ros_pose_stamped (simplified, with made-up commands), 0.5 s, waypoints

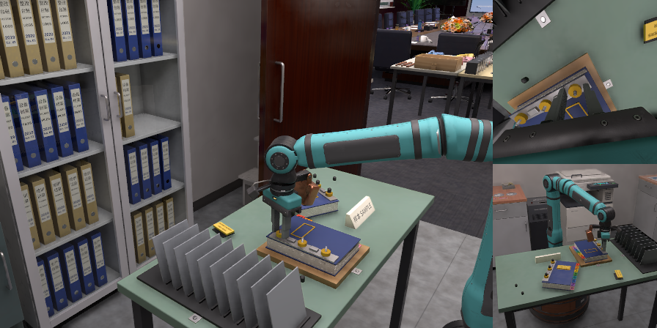R 494 301 79, 0 0 -100, 100 -7 0, 32. Base. Camera -248 1011 695, 72 -58 -38, -62 -78 0
pose: {position: {x: 0.4939, y: 0.3009, z: 0.0791}, orientation: {x: 0.731, y: 0.682, z: -0.001, w: 0.000}}
gripper: {position: 0.0317}
base: {forward: 0.0000, left: 0.0000, turn_left: 0.000}

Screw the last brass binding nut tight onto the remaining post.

pose: {position: {x: 0.4943, y: 0.3005, z: 0.0795}, orientation: {x: 0.182, y: 0.983, z: -0.003, w: 0.000}}
base: {forward: 0.0000, left: -0.0001, turn_left: 0.000}
